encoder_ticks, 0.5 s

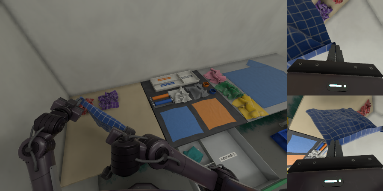R joints 18 9 -63 130 -31 -106 120, 333 80 1172, 59 18 -79, 29 86 41, 2. L joints -13 -4 28 130 -38 -51 -16, 506 330 1168, 87 6 -49, 24 82 52, 2. Torso joints 932. Base. Head 0 49. Camera 131 1 1641, 66 0 -75, 0 -100 0
2248,2148,1334,3529,1695,837,3409,2,1903,1998,2371,3528,1615,1462,1866,2,932,0,0,2048,2049,2601

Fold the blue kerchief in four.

2248,2145,1340,3486,1695,829,3381,3,2036,1998,2472,3440,1319,1417,2136,3,932,0,0,2048,2048,2601
